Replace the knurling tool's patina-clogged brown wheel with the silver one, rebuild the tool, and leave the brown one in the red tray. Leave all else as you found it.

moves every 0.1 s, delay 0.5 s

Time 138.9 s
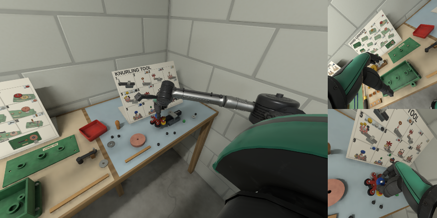C537 R496603374501600500472500596011t516529624i515565625m507544563r490542556l478542551e585551322 L387565267500600499561500421096t515512623i521394624m504394625r487393622l472396602e391561177 E462534

R500499501500475500500
R499499501500476501500
R499499501500476501500
R499499501500477501500
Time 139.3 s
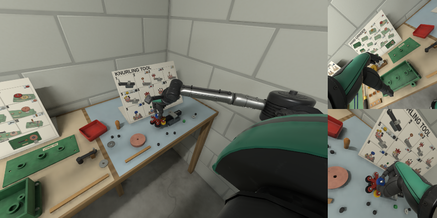C537 R496603374500600500445500584011t516528624i515565625m507545563r490543556l478542550e588548320 L387565267500600499561499421096t515512623i521394624m504394625r487393622l472396602e391561177 E462534

R499499501500485501500
hold
R499499501500498500500
hold
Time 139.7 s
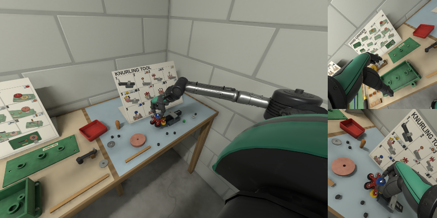C537 R496603374500600500418500557011t516528624i515565625m507545563r490543556l478542550e589547319 L387565267500600499561499421096t515512623i521394624m504394625r487393622l472396602e391561176 E462534

hold
Rt502536484i507465483
Rt500513496i502487496
Rt500499500i500501500
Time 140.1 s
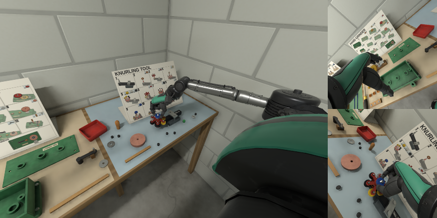C537 R497603374500600500409500542011t517528624i515565625m507545563r490543556l478542550e589547319 L387565267500600499561500421096t515512623i521394624m504394625r487393622l472396602e391561176 E462534

Rt500499500i500502500
Rt500499500i500502500
Ri500502500
Rt500495499i500506500m500500502r500499501l500499501
Rt499488499i500512500m500499506r500497503l501497503
Rt499484500i500516501m500498507r500498506l500499504
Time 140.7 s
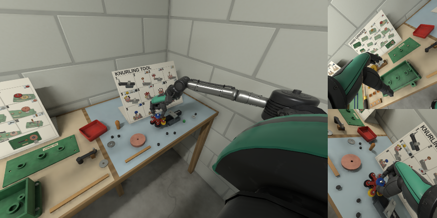C537 R496603374500600500409500541015t517525624i515566625m507545563r490543556l478542550e589547320 L387565267500600499561499421096t515512623i521394624m504394625r487393622l472396602e392561176 E462534

Rt499487500i500515500m499499507r500499504l501498504
Ri500508500m499500506r500500503l501499505
Ri500502500r500500502
Rr500500502
Rr500500502l500500502
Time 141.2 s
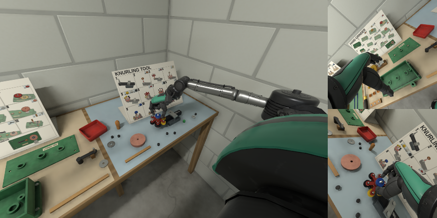C537 R496603374500600500409500541028t516517624i515576625m507544567r490540558l478540552e589547320 L387565267500600499561499421096t515512623i521394624m504394625r487393622l472396602e392561176 E462534

Rr500500502
Rr500500502
Rr500500502
hold
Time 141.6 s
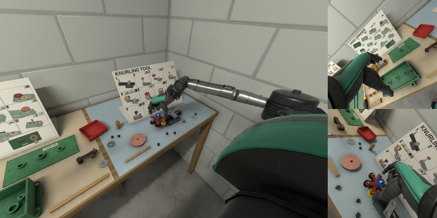C537 R496603374500600500409500541043t516507624i515587625m506543574r490540563l479539558e589547320 L387565267500600499561499421096t515512623i521394624m504394625r487393622l472396602e392561176 E462534

hold
R511499486
R522499475
R526499476
R522499485
R520500499i500494500
R519500510i499492500
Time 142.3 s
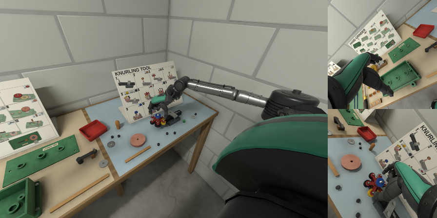C537 R497603374500600500409500541043t516507624i515586625m506543574r490540566l479539559e590546318 L387565267500600499561499421096t515512623i521394624m504394625r487393622l472396602e392561176 E462534

R514501520i498492500
R507501526i495493500
R495501525i493501500
R484502515i496506500
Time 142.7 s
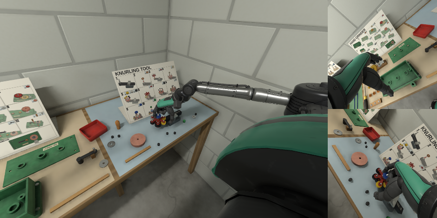C537 R506603366500600500409500540046t516507624i516592625m506544574r490540566l479539559e598537313 L387565267500600499561499421096t515512623i521394624m504394625r487393622l472396602e392561177 E462534

R479501502i497509500
R479500491i499510500
R487499481i500509500
R496499477500500500500
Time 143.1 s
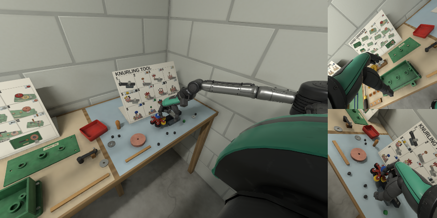C537 R509602372500600500408500540039t515507624i516578625m506544574r490540566l479539559e596539315 L387565267500600499561500421096t515512623i521394624m504394625r487393622l472396602e391561177 E462534

R509500481i502499500
R516500489i502495500
R520500500i502493500
R519500510i500490501
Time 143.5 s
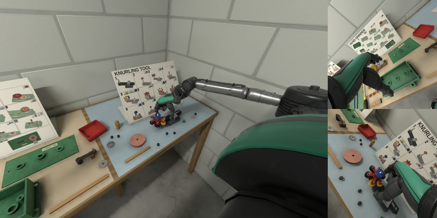C537 R503603372500600500409500541044t515507624i512589625m506544574r490540566l479539559e594542316 L387565267500600499561499421096t515512623i521394624m504394625r487393622l472396602e392561176 E462534

R514500520i498490501
R507501526i494490500
R497502527i492494500
R485502518i494504500
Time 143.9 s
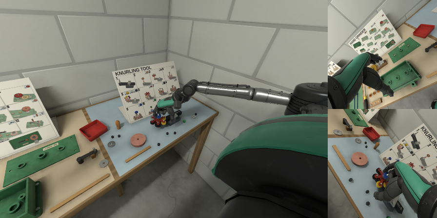C537 R506602366500600500409500541047t516507624i516594625m506544574r490540566l479539559e598537313 L387565267500600499561499421096t515512623i521394624m504394625r487393622l472396602e392561177 E462534

R480502504i496508500
R479500491i498512500
R486499481i499511499
R495499477i501505499
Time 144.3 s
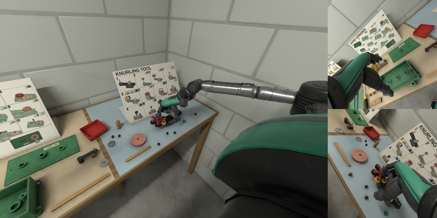C537 R509602371500600500408500540039t515507624i519578626m506543574r490540566l479539559e598538314 L387565267500600500561500421096t515512623i521394624m504394625r487393622l472396602e392561178 E462534

R508499481i502499500
R516499488i502495501
R520500500i501493501
R520500510i500489501
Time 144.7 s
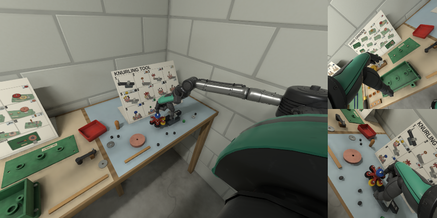C538 R504603373500600500409500542042t515507624i512585625m506543574r490540566l479539559e594542315 L387565267500600499561499421096t515512623i521394624m504394625r487393622l472396602e391561176 E462534

R514500520i498488501
R507501526i496487501
R498502527i492491500
R489502523i492502500
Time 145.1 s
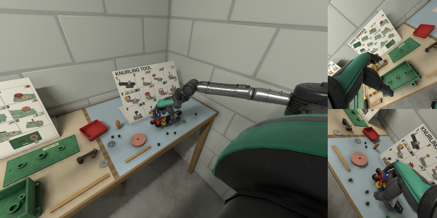C537 R506602366500600500409500541048t516507624i516595624m506543574r490540566l479539559e598537313 L387565267500600499561499421096t515512623i521394624m504394625r487393622l472396602e392561177 E462534

R480502507i494509500
R479501493i495514500e493506506
R485500481i497515500
R492500473i499509499
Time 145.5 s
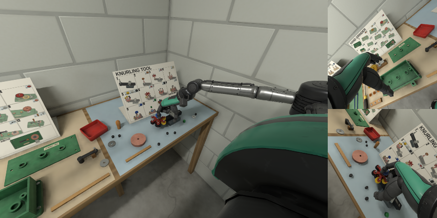C537 R509602372500600500408500539038t515507624i520575626m506543574r490540566l479539559e597539315 L387565267500600500561500421096t515512623i521394624m504394625r487393622l472396602e392561178 E462534

R506499478
R516500487i501496500
R521500500i502493501
R520500511i501490501
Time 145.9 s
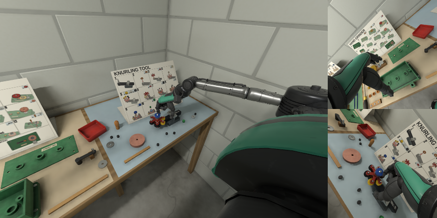C538 R503602373500600500409500542043t515507624i512586625m506543574r490540566l479539559e594542315 L387565267500600499561499421096t515512623i521394624m504394625r488393622l472396602e391561175 E462534

R514500520i498488501
R507500526i496487501
R499501528i492488500
R492502526i490494499
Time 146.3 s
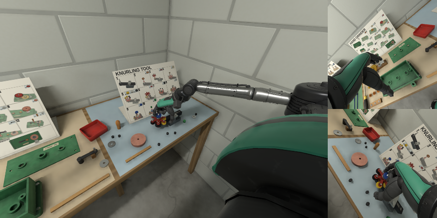C537 R505602366500600500409500541048t516507624i513596624m506543574r490540566l479539559e597538314 L387565267500600499561499421096t515512623i521394624m504394625r487393622l472396602e392561177 E462534

R487503518i488504499
R481504500i492516501
R484503485i493523501
R489502476i493529501
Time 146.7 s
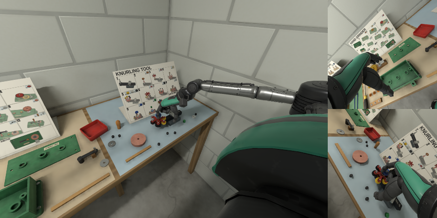C537 R508602370499600499407500538041t515507624i525582626m506543574r490540566l479539559e597539316 L387565267500600500561500421096t515512623i521394624m504394625r487393622l472396602e392561178 E462534

R495503475i493534501
R504503485i494538499
R512503501i495536497
R516502514i497528495
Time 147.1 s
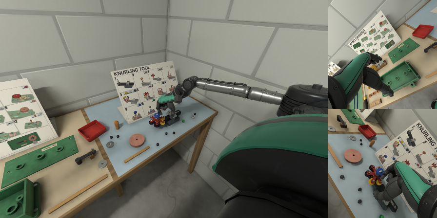C538 R504601373500600501409500542031t515507624i515563623m506543574r490540566l479539559e594541315 L387565267499600499561499421096t515512623i521394624m504394625r487393622l472396602e390561176 E462534

R512500524
R506499528i493509497
R497499528i488500498
R489501518i491485503
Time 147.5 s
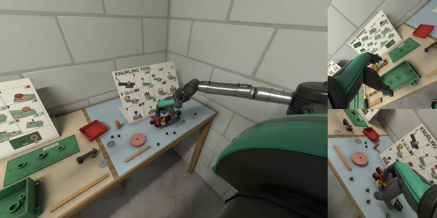C537 R506602366500600500409500541043t515507624i513585625m506543574r490540566l479539559e598536313 L387565267500600499561500421096t515512623i521394624m504394625r487393622l472396602e392561177 E462534

R482500503i500484503
R482498493i504485503
R489498491i504488502
R496499496
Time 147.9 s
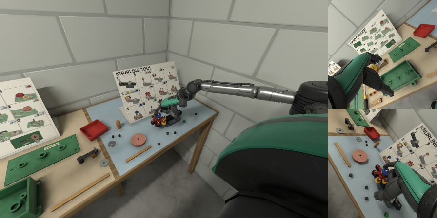C537 R509602371500600500408500539057t516507624i519614620m506543574r490540566l479539559e597538314 L387565267500600499561500421096t515512623i521394624m504394625r487393622l472396602e392561177 E462534

Ri501496501
Ri501495501
R500500498i501495501
R501500491i501495501
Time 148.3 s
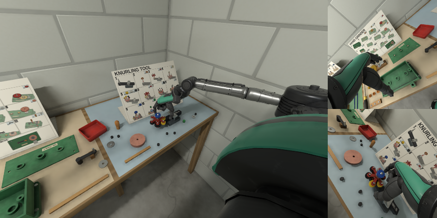C537 R502602372500600500409500541045t515507624i513591624m506543574r490540566l479539559e593543317 L387565267500600499561499421096t515512623i521394624m504394625r487393622l472396602e392561176 E462534

R503501483i501494501
R510501483i501493500
R517501488
R521500499i499491500
